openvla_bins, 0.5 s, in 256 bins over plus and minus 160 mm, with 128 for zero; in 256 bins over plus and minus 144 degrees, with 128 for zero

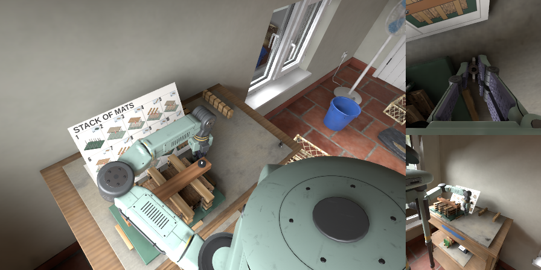R -22 98 1047, -10 65 76, 88 -29 37, 15. Base. Camera 891, 11 -65 -76

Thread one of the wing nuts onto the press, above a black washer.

130 109 100 128 126 126 0 128 128 128
